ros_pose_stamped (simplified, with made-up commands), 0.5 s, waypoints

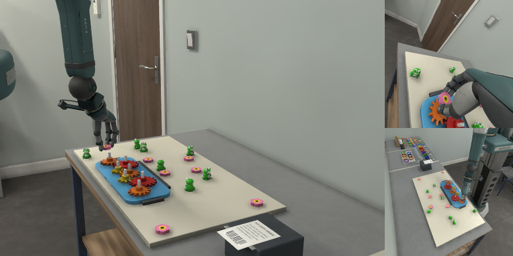R 385 363 87, -1 0 -100, 70 72 0, 28, tips 15 25 125, 24 68 125, 7 68 126. Base. Camera 212 -945 503, 32 91 -27, 94 -34 0
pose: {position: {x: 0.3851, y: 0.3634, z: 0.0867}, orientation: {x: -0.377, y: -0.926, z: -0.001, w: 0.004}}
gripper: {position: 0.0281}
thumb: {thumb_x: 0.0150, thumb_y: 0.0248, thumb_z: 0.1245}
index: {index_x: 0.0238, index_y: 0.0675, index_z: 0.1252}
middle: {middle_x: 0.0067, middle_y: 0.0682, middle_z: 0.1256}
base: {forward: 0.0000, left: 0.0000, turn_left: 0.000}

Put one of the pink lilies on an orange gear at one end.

pose: {position: {x: 0.3926, y: 0.3468, z: 0.0854}, orientation: {x: -0.389, y: -0.921, z: 0.001, w: 0.002}}
gripper: {position: 0.0132}
thumb: {thumb_x: 0.0150, thumb_y: 0.0343, thumb_z: 0.1225}
index: {index_x: 0.0238, index_y: 0.0645, index_z: 0.1243}
middle: {middle_x: 0.0060, middle_y: 0.0632, middle_z: 0.1236}
